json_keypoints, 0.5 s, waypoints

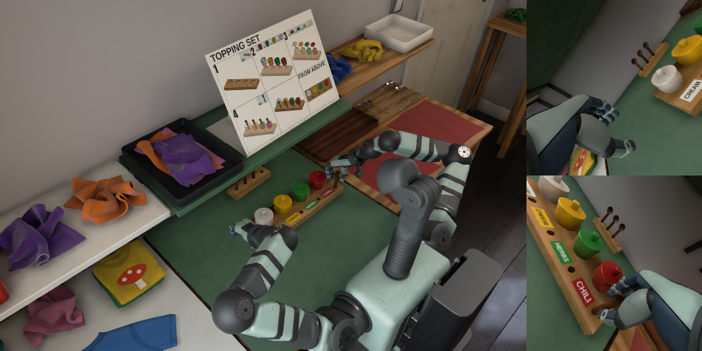R 473 -280 72, 3 5 -100, 96 28 4, 22, tips 12 22 104, 18 56 105, 3 57 105, -11 57 102. L 447 168 134, 25 -3 -97, -96 9 -26, 45, tips 13 -11 105, 18 -68 105, 3 -68 105, -10 -69 102. Base. Camera -198 677 1165, 54 -49 -69, -68 -74 -1
{"right": {"points": [470.0, -286.2, 191.3, 452.8, -286.0, 70.7, 493.5, -274.0, 72.4], "thumb": [12.3, 21.7, 104.4], "index": [17.8, 56.4, 105.1], "middle": [3.4, 57.1, 104.9], "ring": [-10.9, 56.6, 101.9]}, "left": {"points": [416.5, 171.5, 250.1, 415.8, 171.1, 125.8, 478.1, 165.6, 142.3], "thumb": [12.9, -10.7, 104.9], "index": [17.8, -67.8, 105.5], "middle": [3.5, -68.1, 105.4], "ring": [-10.4, -68.9, 102.3]}, "base": [0.0, 0.0, 0.000]}

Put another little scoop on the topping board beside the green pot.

{"right": {"points": [470.2, -286.2, 214.6, 449.3, -287.0, 93.9, 497.2, -273.0, 95.8], "thumb": [12.2, 18.6, 104.4], "index": [17.8, 59.3, 105.1], "middle": [3.4, 59.4, 104.9], "ring": [-11.0, 59.7, 101.9]}, "left": {"points": [416.5, 171.7, 250.0, 416.0, 171.2, 125.7, 478.0, 165.7, 142.2], "thumb": [13.0, -10.0, 104.4], "index": [17.8, -67.6, 105.4], "middle": [3.4, -68.6, 105.3], "ring": [-10.4, -68.7, 102.2]}, "base": [-0.1, 0.2, 0.000]}
